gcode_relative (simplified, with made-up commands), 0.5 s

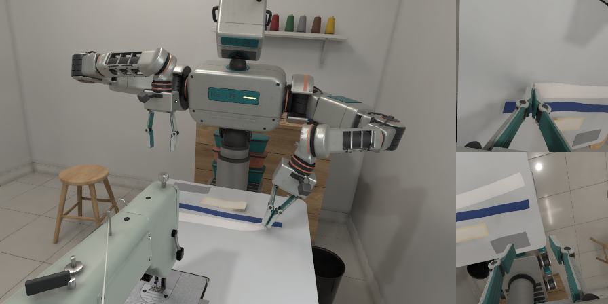R 470 -182 929, 0 0 -100, -3 -100 0, 71. L 619 207 797, 0 -34 -94, 0 -94 34, 1. Camera 1326 204 1226, -93 -17 -32, -20 98 7

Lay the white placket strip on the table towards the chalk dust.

T2 G91 G1 X0.4 Y4.4 Z-5.3 A0.0 B0.0 C0.0 S0.0
